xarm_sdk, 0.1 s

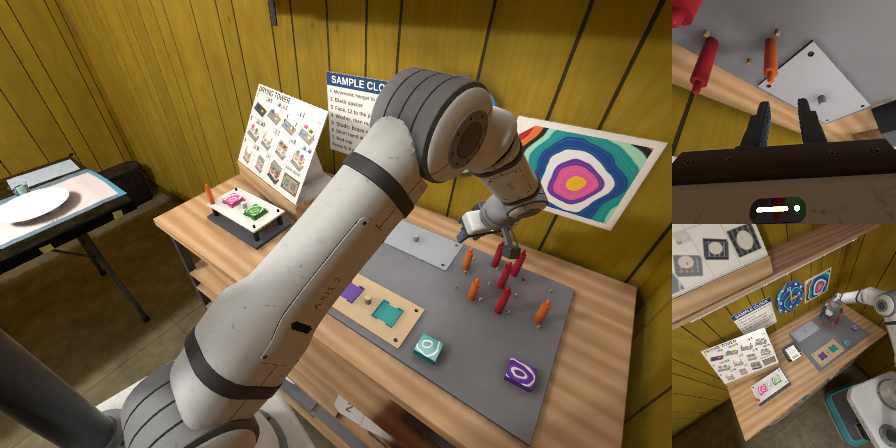R 732 83 119, 22 44 -87, -90 44 0, 30. Camera 114 -206 660, 46 63 -63, 79 -61 -4
arm.set_servo_cartesian([732.2, 83.4, 119.3, 180.0, 29.5, -116.2])
arm.set_gripper_position(234)

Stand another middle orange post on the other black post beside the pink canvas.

arm.set_servo_cartesian([738.9, 73.4, 113.7, 180.1, 30.0, -116.6])
